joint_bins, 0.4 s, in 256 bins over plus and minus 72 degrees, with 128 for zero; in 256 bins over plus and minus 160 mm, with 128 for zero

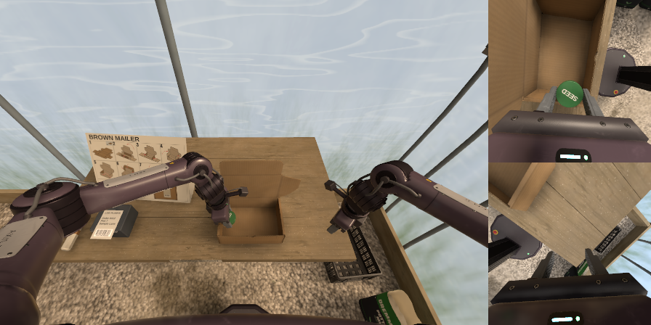R joints 37 65 -56 104 -74 -26 74, 418 -314 975, 9 0 -100, 71 -70 6, 60. L joints 59 30 -85 87 -67 -19 52, 452 56 943, 1 -20 -98, -100 -5 0, 49. Torso joints 916. Base. Head 0 49. Camera 134 -1 1624, 65 0 -76, 0 -100 0

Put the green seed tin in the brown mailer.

128 128 128 128 128 128 128 140 129 94 125 102 129 124 132 110 129 128 128 128 128 128
